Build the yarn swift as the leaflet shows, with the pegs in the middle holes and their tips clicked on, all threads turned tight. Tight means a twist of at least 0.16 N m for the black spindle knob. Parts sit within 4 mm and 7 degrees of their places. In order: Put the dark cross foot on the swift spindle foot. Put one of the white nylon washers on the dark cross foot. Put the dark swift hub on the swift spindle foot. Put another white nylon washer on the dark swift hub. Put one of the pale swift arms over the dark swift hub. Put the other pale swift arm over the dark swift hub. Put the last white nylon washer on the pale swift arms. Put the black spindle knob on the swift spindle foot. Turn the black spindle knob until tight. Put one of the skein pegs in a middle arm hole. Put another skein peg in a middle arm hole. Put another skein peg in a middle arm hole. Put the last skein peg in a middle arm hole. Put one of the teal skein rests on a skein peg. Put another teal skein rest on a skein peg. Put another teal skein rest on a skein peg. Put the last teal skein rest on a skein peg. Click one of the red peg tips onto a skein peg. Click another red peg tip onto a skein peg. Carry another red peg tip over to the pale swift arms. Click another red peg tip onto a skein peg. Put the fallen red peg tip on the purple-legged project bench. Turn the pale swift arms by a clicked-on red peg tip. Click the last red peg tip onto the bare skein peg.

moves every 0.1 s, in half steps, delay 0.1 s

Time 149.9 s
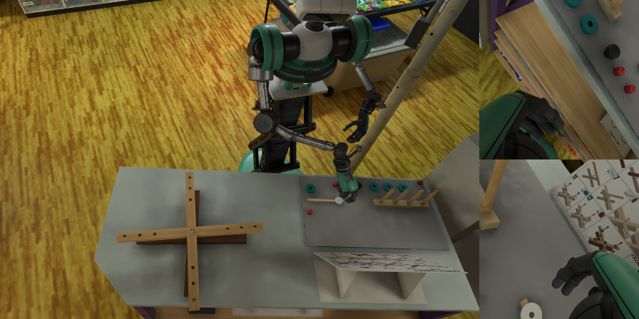C554 R643793419499600500551500414049t515515624i523579626m506578625r490541566l478539560e555749480 L664788501417541463445430545052t515487624i521420625m504419625r488420621l473417610e667736611

R500500500
R500518500
R500538500
R500556500
R500562500
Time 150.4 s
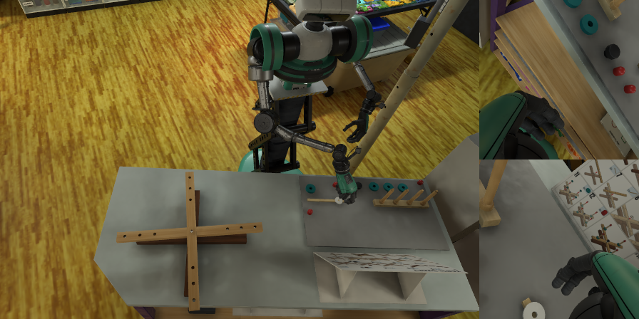C554 R643798419500600500551500414049t515515624i523579626m506578625r490541566l478539560e555750481 L664788501417541463445430545052t515487624i521420625m504419625r488420621l473417610e667736611

R498552501
R500536500499500498500
R500516500
hold
hold
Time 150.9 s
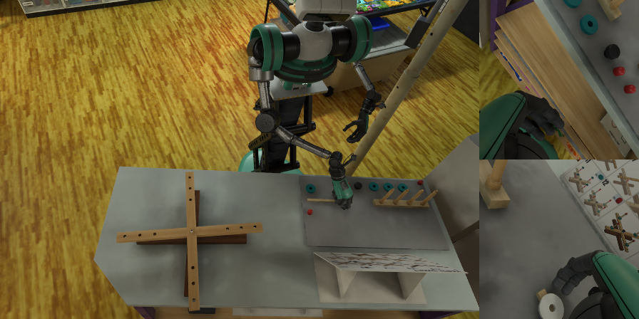C554 R643808419500600500551500414049t515515624i523579626m506578625r490541566l478539560e556750483 L664788501417541463445430545052t515487624i521420625m504419625r488420621l473417610e667736611

hold
R500500500
R501502502
R501506502
R501508502
R500510500
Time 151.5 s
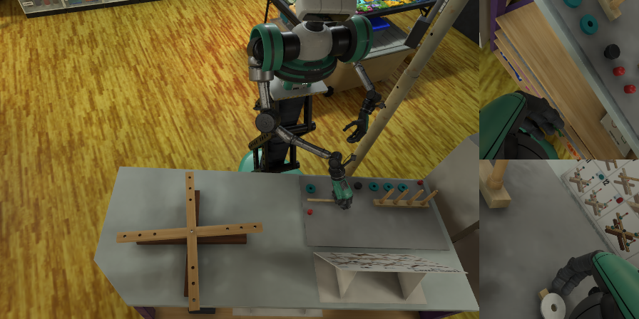C554 R643808419500600499551499414049t515515624i523579625m506578625r490541566l478539560e557751483 L664788501417541463445430545052t515487624i521420625m504419625r488420621l473417610e667736611

R500500500
Ri501500500
Ri501500500
hold
R498500501
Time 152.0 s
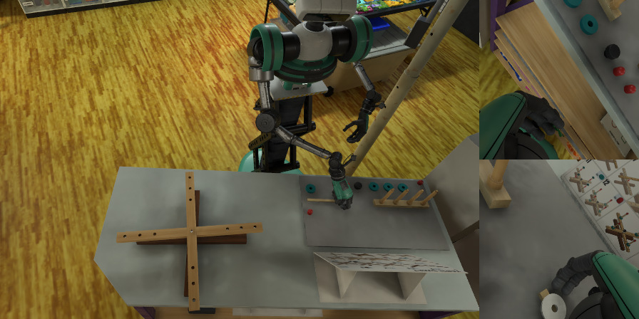C554 R643808419500600500551500414049t515515624i524578625m506578625r490541566l478539560e557751483 L664788501417541463445430545052t515487624i521420625m504419625r488420621l473417610e667736611

hold
Rt500504500i500496500m500497500
R500498500t500505500i500495500m500495500
R500498500501500502500i500495500
Rt500504500i500494500m500495500
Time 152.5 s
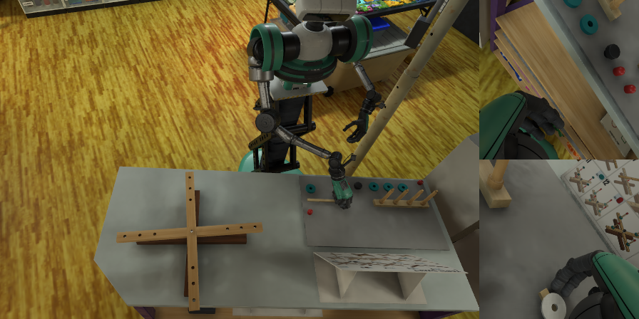C554 R643808420500600500551500414041t515519624i524575626m506574625r490541566l478539560e557751483 L664788501417541463445430545052t515487624i521420625m504419625r488420621l473417610e667736611

R500500500t500504500i500494500m500496500
Rt500504500i500494500m500496500
Rt500504500i500494500m500496500
Rt500504500i500494500m500496500
Rt500504500i500494500m500496500
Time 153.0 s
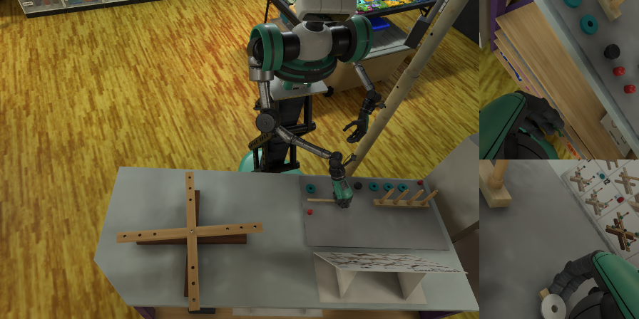C554 R643808419500600500551500414029t515523625i524567626m506568625r490541566l478539560e557750483 L664788501417541463445430545052t515487624i521420625m504419625r488420621l473417610e667736611

Rt500499500i499499499m500495500
Rt501505499i499496499m500499500
Rt501511497i499494498m500497498r500500498l501500498
Rt501517496i499492498m500496498r500500497
R498496501m500494498l501500497
R498484501i499491498m500493498r500500497
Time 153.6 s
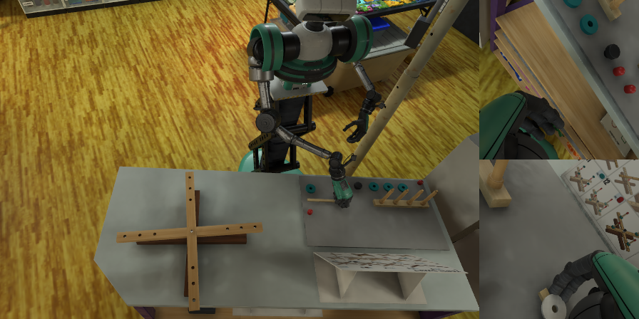C554 R643808419500600500551500414027t515526624i524566626m506568625r490541564l479539558e557750483 L664788501417541463445430545052t515487624i521420625m504419625r488420621l473417610e667736611

R496458498500502500500t501510498i499492498m500494498r500500497l501500498
R482440486500506500500t501508498i499493498m500495498l500500498
R449444463500512500500r500500497l500500498
R415460439500518500500t501510498i499494499l500500498
R398472430500522500500i499495499m500496499r500501497l500501498
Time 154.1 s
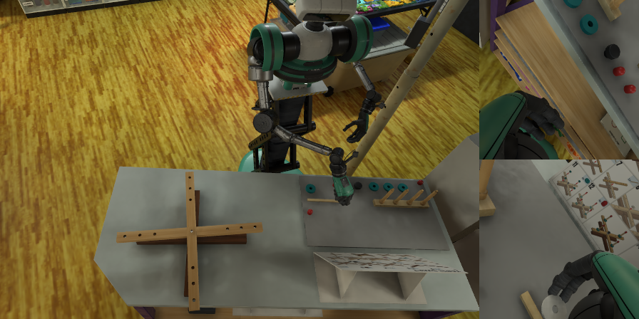C554 R636798415500600500545500411027t515524624i524565625m506567625r490540560l479539555e550750480 L664788501417541463445430545052t515487624i521420625m504419625r488420621l473417610e667736611

R396478427500524500500
R395480430500524500500
R394480434500524500500r499501498l500501498e451486484
R392478438500524500500e450484485
R388478442498524501500
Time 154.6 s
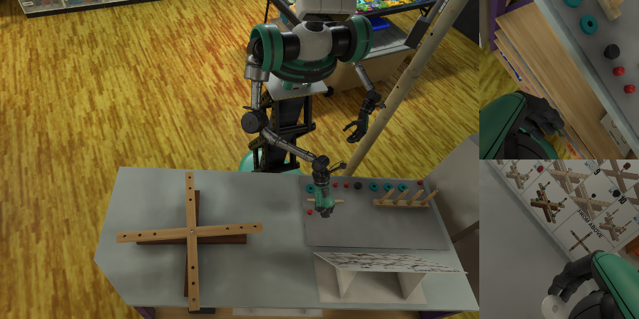C554 R612793398500600500528500404027t515525624i524566626m506567625r490541557l479541552e540748478 L664788501417541463445430545052t515487624i521420625m504419625r488420621l473417610e667736611

R384480447500524503500
R382480454501524502500
R381480458500524500500
R381480461500524500500
R380480464500524500500
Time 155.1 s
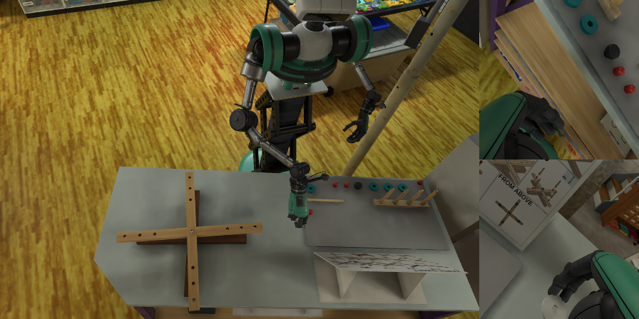C554 R580787383500600500505500400027t515525624i524566626m506567625r490542556l478541551e526744476 L664788501417541463445430545052t515487624i521420625m504419625r488420621l473417610e667736611

R377478467500524500500
R377480469500524503500e453478498
R379480471500522503500
R383480473500522500500
R394482476500520500500
